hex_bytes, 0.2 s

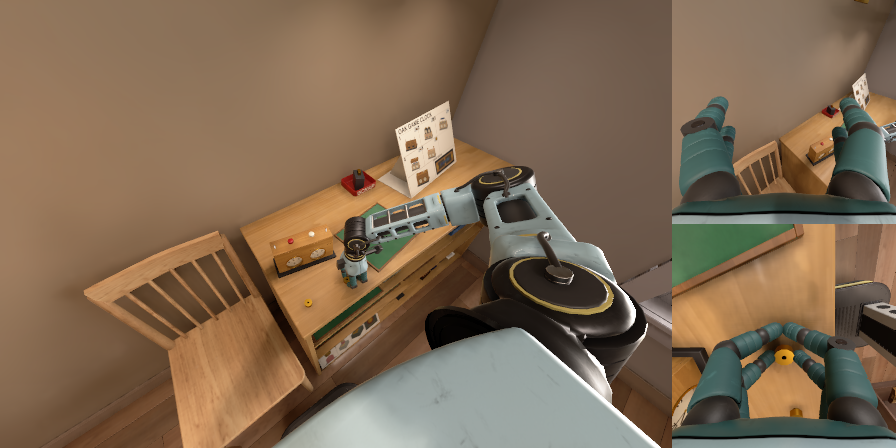R 52 657 352, 0 100 0, 41 0 -91, 0, tips 18 -9 128, 19 6 127, -19 17 131, -19 -17 131. L -375 112 132, 7 14 99, 100 1 -7, 112, tips 19 66 131, 19 -66 131, -19 -66 131, -19 66 131. Base. Head -33 48. Camera 673, 0 75 66, 100 0 0

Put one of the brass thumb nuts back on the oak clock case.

7F97D167D867803801FFF800800800800800800800800800800800800800800800800800800000800800800800800800800800800800800800800800800800800
